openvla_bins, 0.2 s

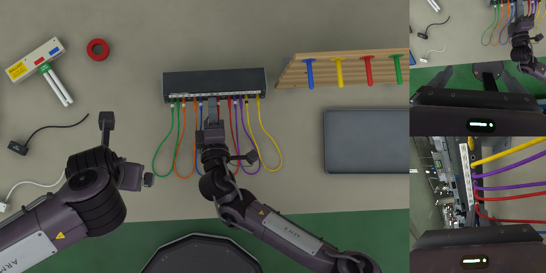R 19 -79 1219, -5 -90 44, 3 44 90, 6. L -163 74 948, 1 11 99, 99 13 -2, 110. Camera 1296, -1 -10 -99

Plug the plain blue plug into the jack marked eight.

128 128 128 128 128 128 50 128 128 128 128 128 128 255
